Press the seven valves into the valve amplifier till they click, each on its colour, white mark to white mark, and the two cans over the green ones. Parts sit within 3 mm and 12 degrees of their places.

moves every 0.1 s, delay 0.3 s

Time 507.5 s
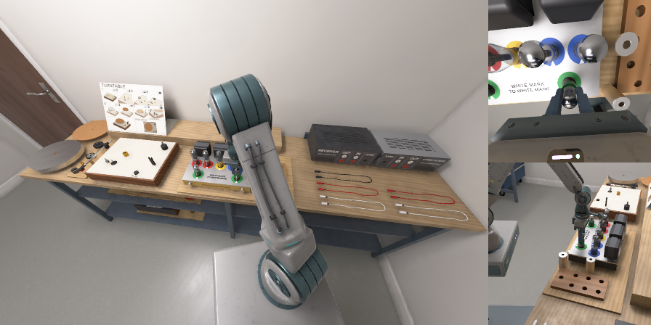C548 R491661379500600500599500487027e498539319 E490548

R501503500
R501507500
R501510500
R501510500
R501511499
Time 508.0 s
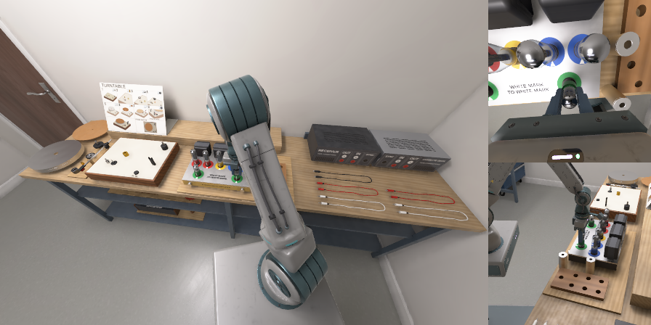C548 R491662379500600500599500487027e497539319 E490548

R501513499e493507505
R501514499
hold
R501509499
R501503499
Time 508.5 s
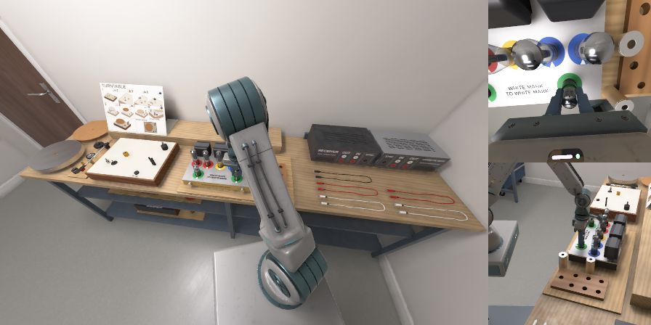C547 R490664379500600500599500487027e497541321 E490548

R501500499
R501497499
hold
hold
R501497499500501500517
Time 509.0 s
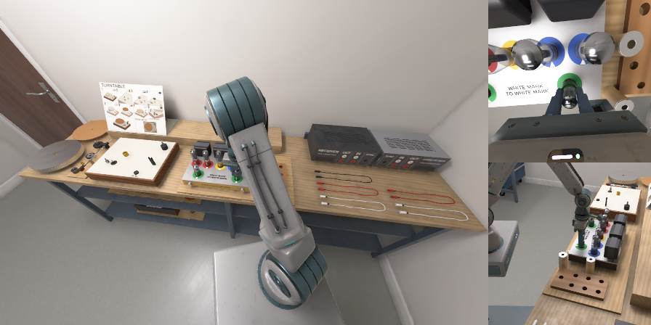C548 R491664379500600500599500487027e496540320 E490548

R501498499
R501498500500500499500
hold
hold
hold
hold
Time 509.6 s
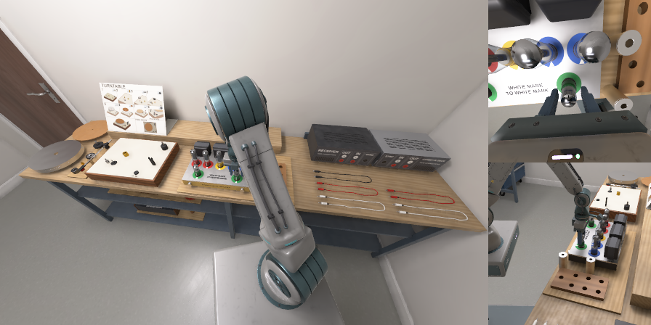C548 R491663379500600500599500487044e496540320 E490548

hold
R500492500
R500483500
R501471499
R504465497500499500514
R514470491500498500500
R526481484500496500500
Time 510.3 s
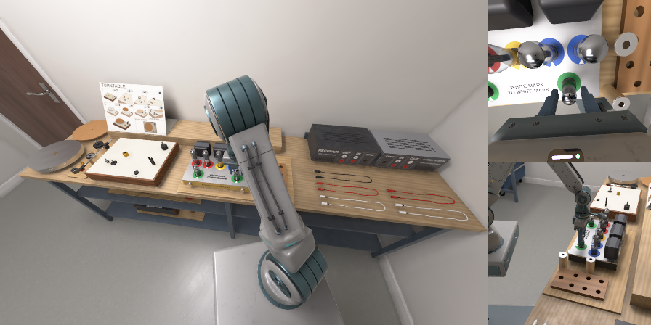C548 R491660379501600500599499487044e497539318 E490548

R537494478500494500500
R543504474500493500500
R544514473499493500500
R540520476499494500500
R531523481500495500500
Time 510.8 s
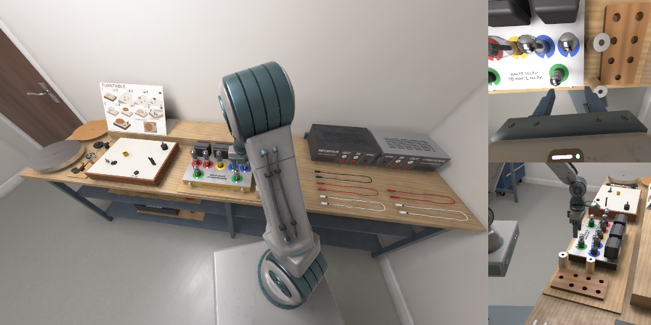C548 R500648373501600501600499492058e506531308 E490548

R522523486500496499500
R512519492500497499500
R506514497
R502507499
hold
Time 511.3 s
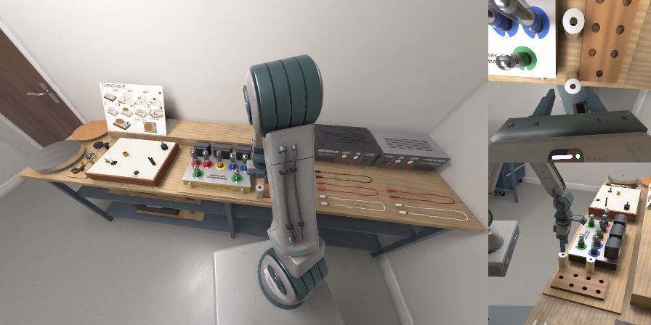C548 R518658362501600501600499503058e513529309 E490548

hold
hold
R499509501
R498519501
R498528501
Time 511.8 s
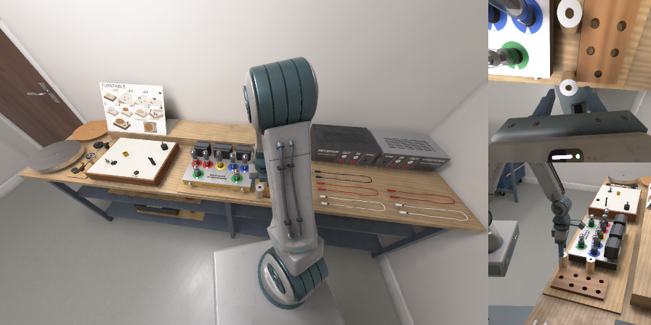C548 R519662361501600501600499504058e513530312 E490548

R499529500
R501524499
R501516499
R500508500
hold
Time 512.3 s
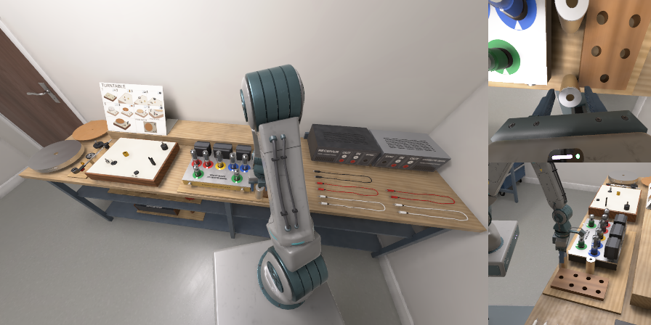C548 R519673361501600501600499504058e512535320 E490548

hold
R500499500500500500471
hold
R500500500
hold
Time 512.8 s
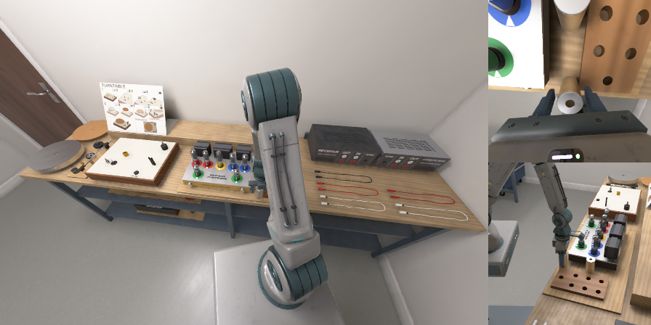C548 R519676361501600501600499504055e512538324 E490548

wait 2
R500494500
R500487500
R500475500
R499464501
R495453503
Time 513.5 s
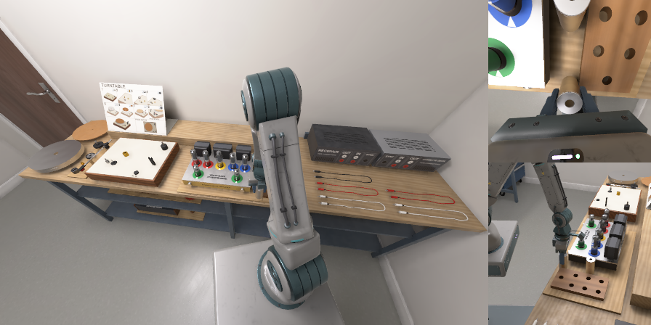C548 R519674361501600501600499504040e512537324 E490548

R490447506499500501500
R483447511
R476451516
R468457521
R462463524e489500494
